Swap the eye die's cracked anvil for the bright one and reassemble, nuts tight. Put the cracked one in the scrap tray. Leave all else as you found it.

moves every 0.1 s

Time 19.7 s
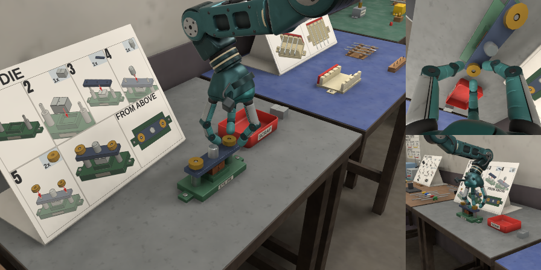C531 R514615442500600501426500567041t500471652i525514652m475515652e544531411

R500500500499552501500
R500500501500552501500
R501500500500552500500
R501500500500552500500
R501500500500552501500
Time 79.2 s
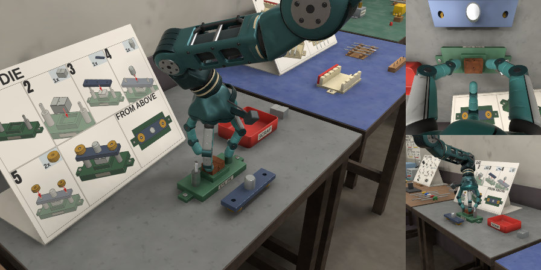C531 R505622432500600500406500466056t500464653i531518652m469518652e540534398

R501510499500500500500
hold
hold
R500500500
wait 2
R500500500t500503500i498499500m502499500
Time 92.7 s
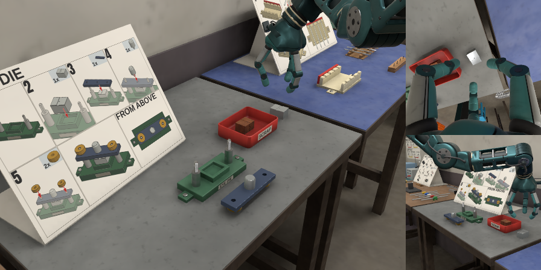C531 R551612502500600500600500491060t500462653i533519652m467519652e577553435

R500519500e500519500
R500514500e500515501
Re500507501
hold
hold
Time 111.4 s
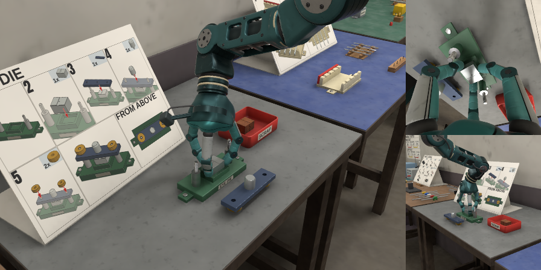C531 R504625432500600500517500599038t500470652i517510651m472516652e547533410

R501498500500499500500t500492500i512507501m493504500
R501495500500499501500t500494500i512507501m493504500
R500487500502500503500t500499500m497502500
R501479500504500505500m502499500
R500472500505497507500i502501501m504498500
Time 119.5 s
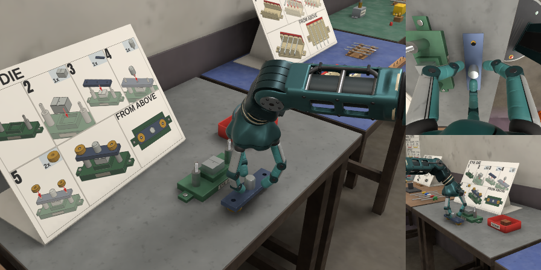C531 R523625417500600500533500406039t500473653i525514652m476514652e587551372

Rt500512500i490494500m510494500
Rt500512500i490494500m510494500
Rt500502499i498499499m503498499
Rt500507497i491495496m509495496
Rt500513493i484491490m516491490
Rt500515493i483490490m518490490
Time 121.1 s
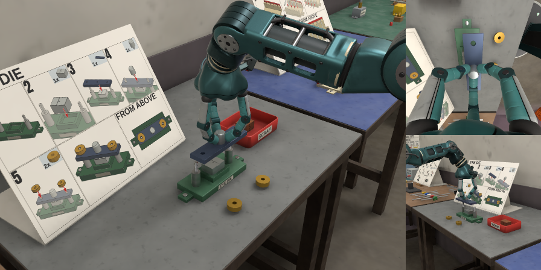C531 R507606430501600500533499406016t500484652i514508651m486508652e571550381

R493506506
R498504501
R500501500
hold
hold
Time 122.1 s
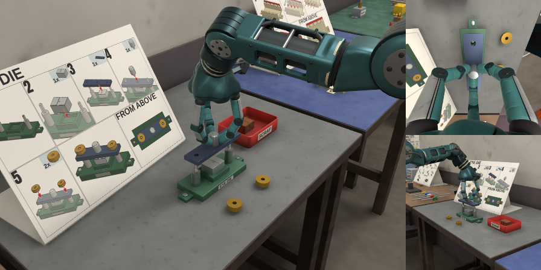C531 R505609431500600500533500406016t500484652i514508651m486508652e569549382

R500502501
R500503501500501500500
R500504500
R500505500
R500504500
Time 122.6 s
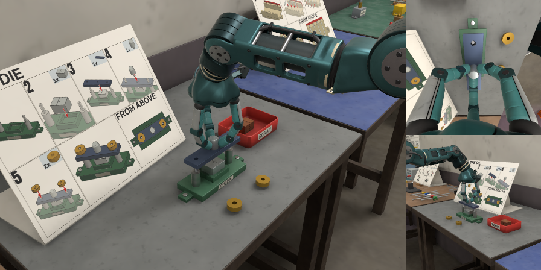C531 R505612432501600500532500405016t500484652i514508651m486508652e568549383

hold
hold
hold
R501505499
R501511500
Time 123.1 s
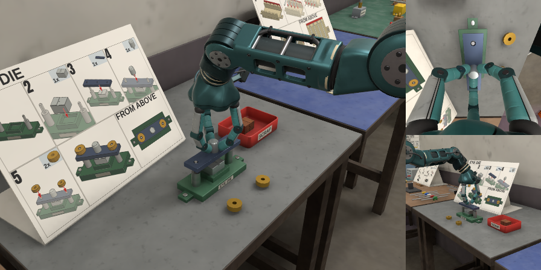C531 R505614432500600500532500405016t500484652i514508651m486508652e568549383

R500510500
R500505500
R500502500
hold
hold
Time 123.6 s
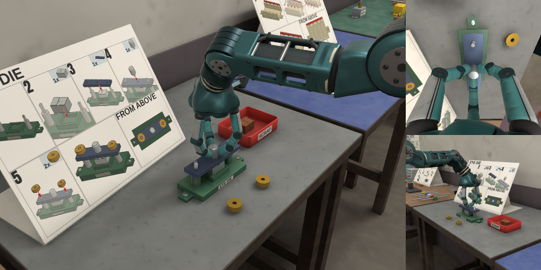C531 R505617432500600500532500405016t500485651i514508651m486508651e568549383

R500501500t500508496i491494495m510494494
R500500500500501500500t500501500i499500500m501500500
Rt500499500i501500500m499500500
Rt500498500i501501500m499501500
Rt500498500i501501500m499501500
Rt500497500i502501500m498501500
R501498500t500491500i508505500m492504500
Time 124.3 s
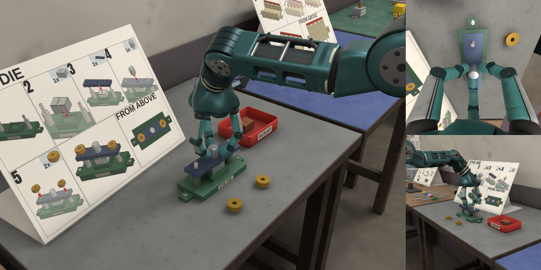C531 R505617432500600500531500405022t500481652i517510652m483510652e567549383

R501494499500499500500t500488500i511506500m490506500
R501488498500496500500i508505500
R502484495500492500500i505503501
R506486484500487500500
R511491472500484500500
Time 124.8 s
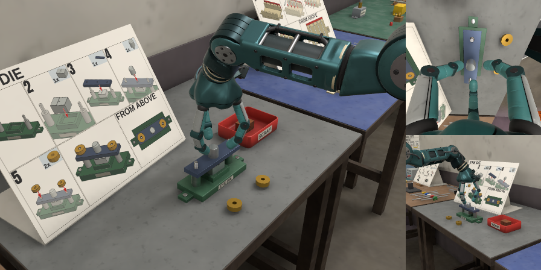C531 R507611428500600500542500409045t500469652i527516652m473515652e572550380

R515498464500483500500
R517503461499482500500
R516513462499484500500
R512522468500486500500
R507527481499491500500
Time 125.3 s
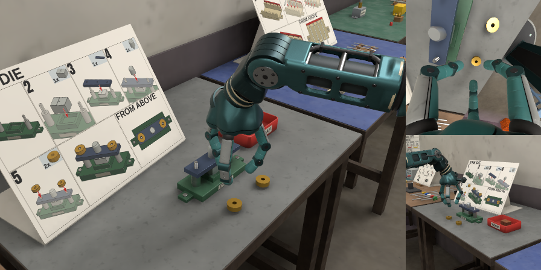C531 R515615409500600501568500427045t500469652i527516653m473516652e588551372

R503526493
R500517498
hold
hold
hold
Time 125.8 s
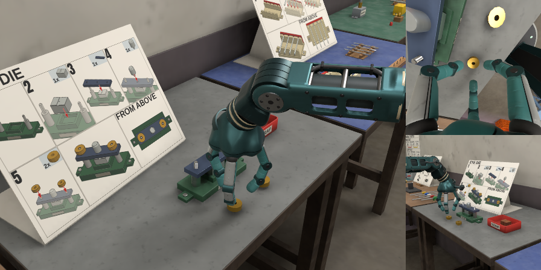C531 R515622407500600500570499428045t500469652i527516653m473516652e588551372

hold
hold
hold
hold
R499500501
hold
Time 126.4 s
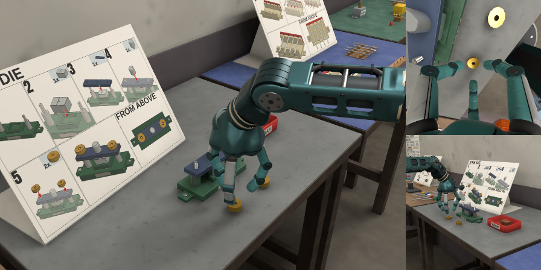C531 R515622407500600500570500428045t500469652i527516653m473516652e588551372

hold
hold
R501507501
R501514502
R501518501
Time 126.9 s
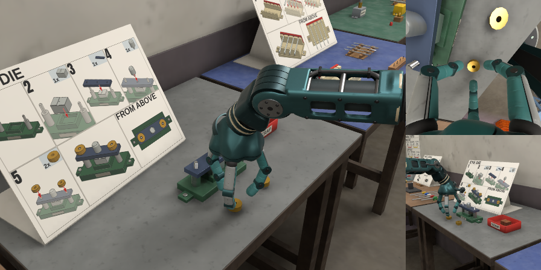C531 R515626408500600500570499428045t500469652i527516653m473516652e587551372

R500518500
R500514500
R500508500
R500504500
hold
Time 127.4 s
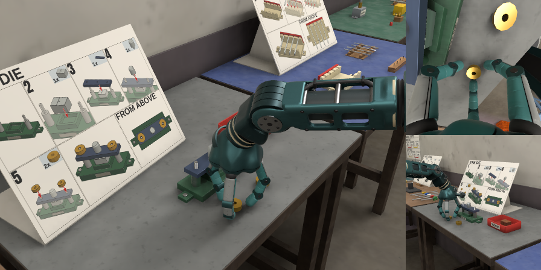C531 R515632408500600500570500428045t500469652i527516653m473516652e585551373

hold
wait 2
Rt500505501i495497500m504498501
Rt500510501i490494500m509495501
Rt500512500i489494500m510494500
Rt500505498i494497498m506496498
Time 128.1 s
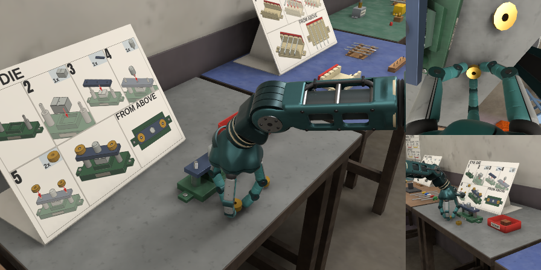C531 R515632408500600500570500428027t500479653i519511653m480511653e585551373

Rt500516492i480489489m520489489
Rt500525486i469482478m531482479
R500493500500499500500t500528484i466481475m533481475
R500482500500498500500t500523488i471483480m529483480
R499470501501497500500
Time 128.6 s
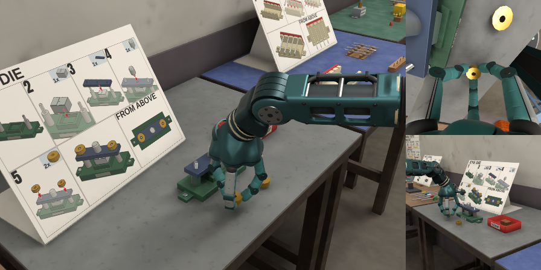C531 R515626408500600500571500430022t500481651i517510651m482510651e586551372

R498459502500496500500
R489458508500495500500t500525486i469482478m531482478
R476467518500494500500t500528483i465480473m535480473
R466479525500494500500t500531481i462478469m538478469
R464491527500495499500t500532479i461477466m539477466
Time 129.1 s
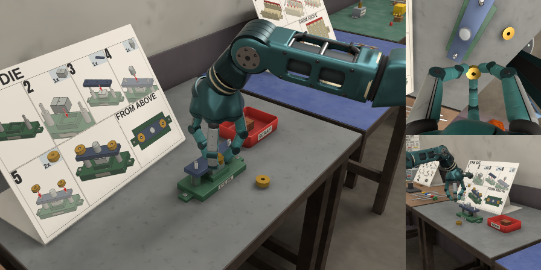C531 R504610416500600500578500437022t500481651i517510651m483510651e580551375

R470499522500496499500
R481505514500497500500t500529482i464479471m536479471
R491507507t500532479i461478467m539478467
R497505503
R500503500t500530481i463479470m537479470
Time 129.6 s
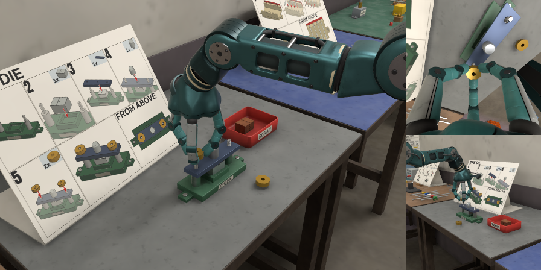C531 R497612421501600500580500440022t500482651i517510651m483510651e569549381

Rt500525486i469482477m531482477
R499501500t500523488i471483480m529483480
hold
hold
hold
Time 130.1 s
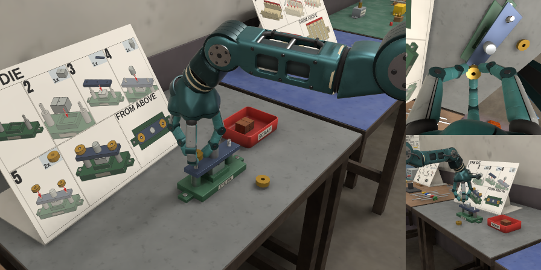C531 R496613421500600500580500440022t500481651i517510651m483510651e569549381

hold
hold
R501499500
hold
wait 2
R500502500
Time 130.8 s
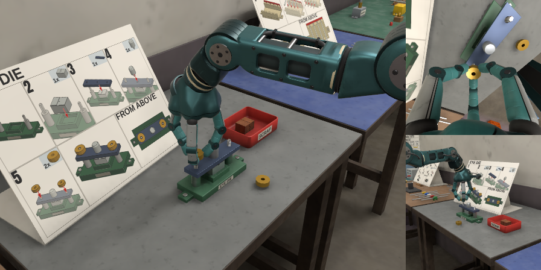C531 R497612421500600500580500440022t500481651i517510651m483510651e569549381

R500504500
R500505501
R500505501
R500504500
R500504500
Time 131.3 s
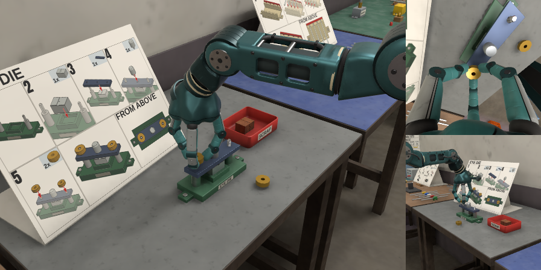C531 R497615421500600500580500440022t500481651i517510651m483510651e569549381

hold
hold
hold
R500502500
R500504500500501500500
R500504500500508500500
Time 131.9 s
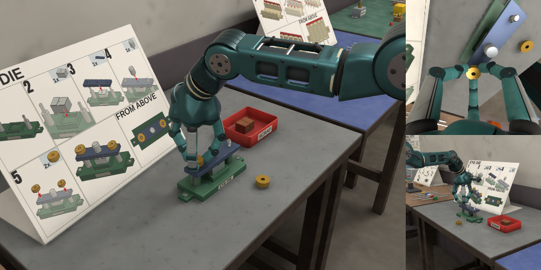C531 R497616421500600500580500440022t500481651i517510651m483510651e569549381

R501502499500518500500
R501502499500531500500t500527484i468481476m532480476
R501503499500542500500t500532480i463478469m537478469
R501503499500548500500t500533478i462477466m538477466
R501502499500551499500i462477467m538477467
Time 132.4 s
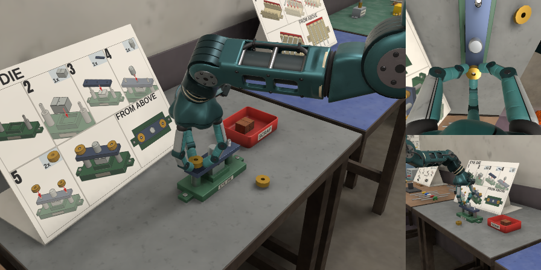C531 R497617421499600500530500405022t500482651i517510651m483510651e563548381

R500502499499553499500i462477467m538477467
R500502499500553499500
R500502499500553499500
R500502499500553500500
R500502499499553500500
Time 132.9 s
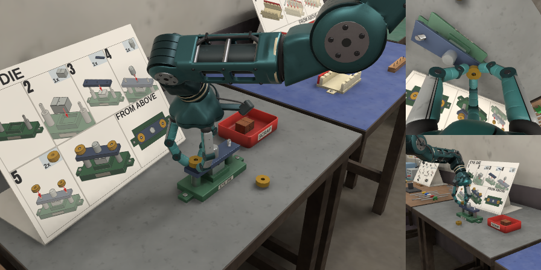C531 R497617421499600501437500422022t500482651i517510651m483510651e546541387

R499502499499552499500
R499502500499553499500
R499502500499553500500
R499502500499552500500
R499502500499553500500
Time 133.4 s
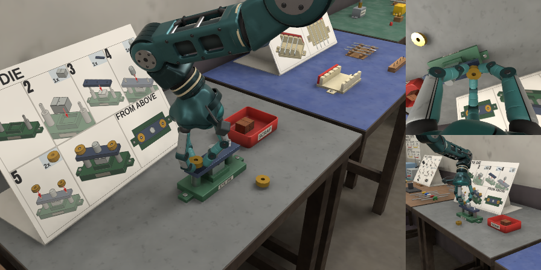C531 R497617421500600501400500508021t500482651i517510651m483510651e532528398

R499502500499553500500
R499502501499553500500
R499502501499553501500
R499502501500553501500
R500502501500552501500
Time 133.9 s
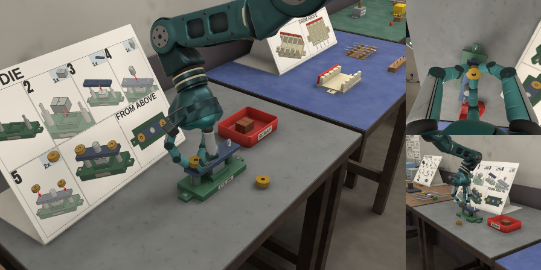C531 R497617421500600501452499588021t500482651i517510651m483510651e537530404

R500502501499553501500
R500502501499553501500
R501502501500553501500
R501502501500553501500
R501502501500553501500
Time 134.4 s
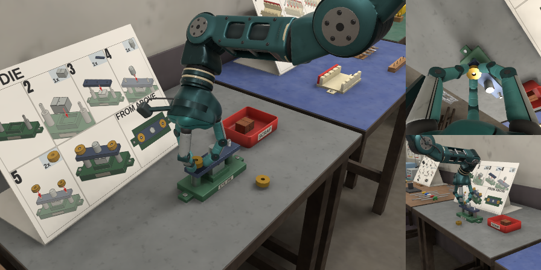C531 R497617421500600500546499589021t500482651i517510651m483510651e554542397

R501502501500553500500
R502502501500552500500
R502502500500545501500
R502502500500535501500
R502502500500521501500
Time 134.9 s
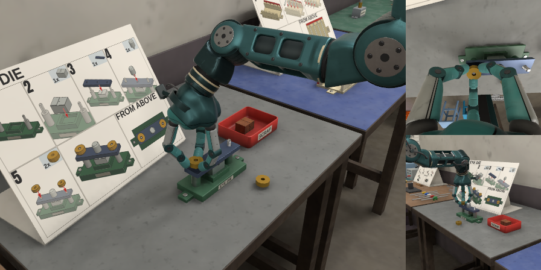C531 R496617421500600499597500523021t500482651i517510651m483510651e566548387

hold
R502502500501502500500
hold
hold
R502501500t500527483i466480473m534480473
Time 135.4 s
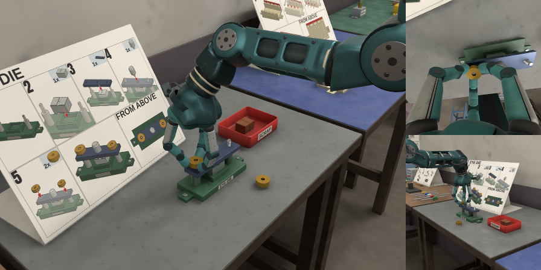C531 R496617421500600500599500516021t500482651i517510651m483510651e567548386

R502500500500499499500t500512494i484490491m516491491
R502500500500498499500t500499500i500500501m500500501
R502499500500496500500t500499500i501500500m499500500
R502498500500487500500t500499500i501501500m499501500
R501499500500476500500t500499499i501501499m499501499
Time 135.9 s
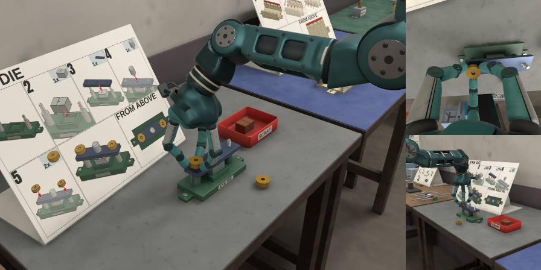C531 R497616421500600500595499530027t500478652i519511652m481511652e566548387

R500498500500463500500t500498499i503502499m497502499
R500498500500453500500t500494500i506503500m494504500
R500497501499449500500t500493501i506504501
R499497501499448500500t500495501i504502501m496502501
R499498500499448500500
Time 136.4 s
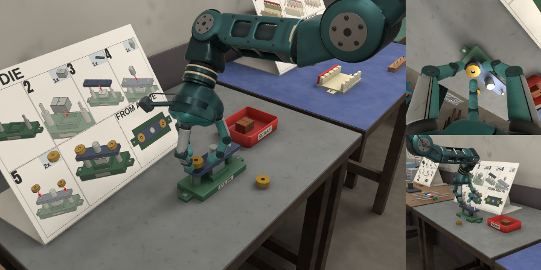C531 R497615421499600500536500593041t500471652i525515652m475514652e555542397

R499498500500448499500
R499498500500448499500
R499499500500448499500
R500500500500448500500
R500500500500448500500
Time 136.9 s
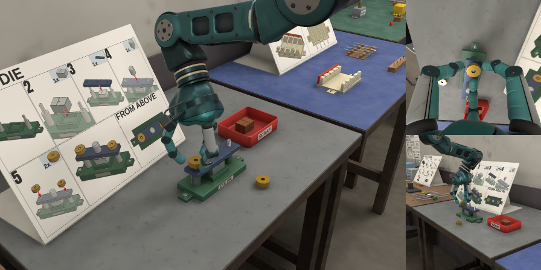C531 R497615422499600500443499582041t500471652i525515652m475514652e539531403

R500499499500447499500
R499499499500447499500
R499500499500448500500
R499500500500448500500
R500500499501448500500
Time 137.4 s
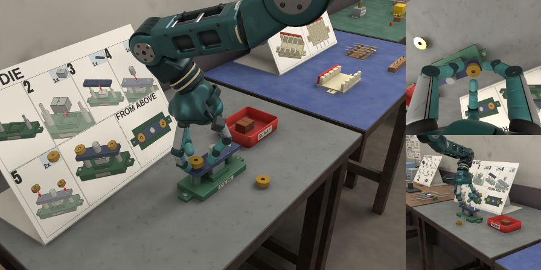C531 R497615421500600499400500497041t500471652i525515652m475514652e533530397

R500500499501448500500
R501500499500448500500
R500500500500448500500
R501501500501448500500
R501502499501448500500
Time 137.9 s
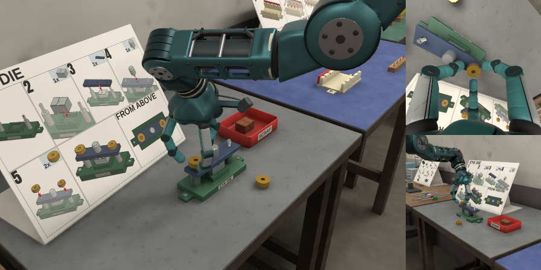C531 R497615421501600500447500415041t500471652i525515652m475514652e546541387

R501502499500448501500
R500502500500448501500
R500502500500448501500
R500502500500450501500
R500503500500458501500
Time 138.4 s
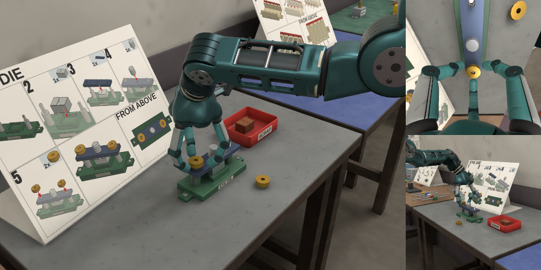C531 R497616421501600500539500408041t500471652i525515652m475514652e563548381

R500502500500468501500
R500501500500482501500
hold
hold
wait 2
Rt500502500i498499500m501499500
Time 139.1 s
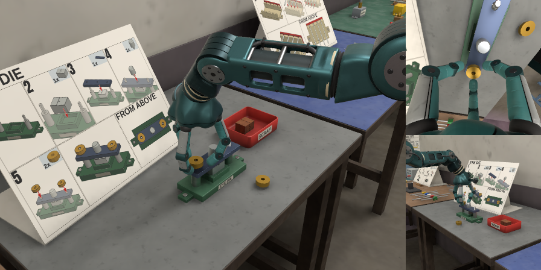C531 R497616421500600500559500419041t500471652i525515652m475514652e567549381

R501501500500501499500t500507500i493496500m506496500
R501501500500502499500i495497500m505497500
R500500500500504500500t500509497i489493495m511493495
R499500500500514500500t500501500i499499500m501500500
R500500500500525500500t500499501i498499501m498501501
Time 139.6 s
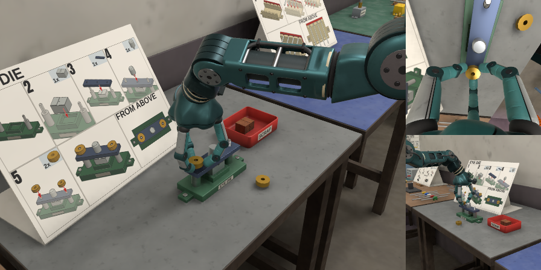C531 R497617421500600500545500411027t500477652i518511651m481511651e566549381

R500499500500538500500t500511496i488493495m513493495
R500500500500547500500t500522489i474485483m527485484
R498500500500551500500t500528484i469482475m534481475
R499500501500552500500t500529482i467481472m536479471
R499499501500553500500t500531480i464479469m538478468
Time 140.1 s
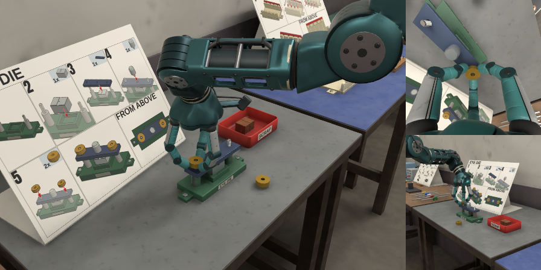C531 R497617421499600500459500409022t500480651i516509650m482510651e552544384

R499499501500552499500
R499499501500552499500
R499499501500552500500
R500499501499552500500
R500499501499553500500
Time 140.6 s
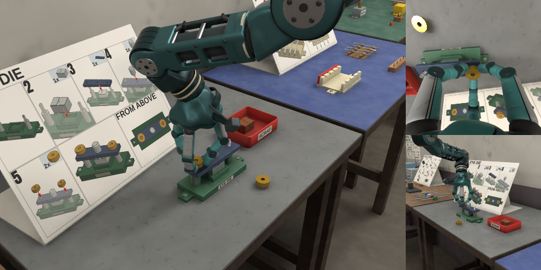C531 R497617421500600501401500484022t500481651i516509650m482510651e536533393

R500499501499553500500
R501499501499552500500
R501499501499552500500
R501499501499553501500
R501499501499553501500
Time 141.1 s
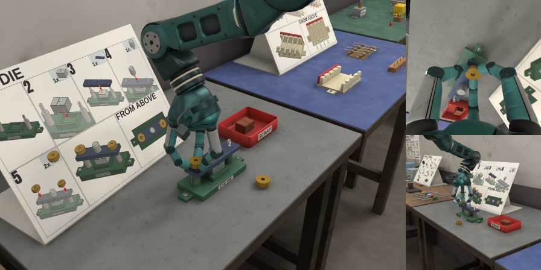C531 R496617421500600501431500573022t500481650i516509650m483510651e533526403

R501499501499553501500
R501499501500553501500
R501499501500552501500
R502499500499553501500
R502499500500553502500
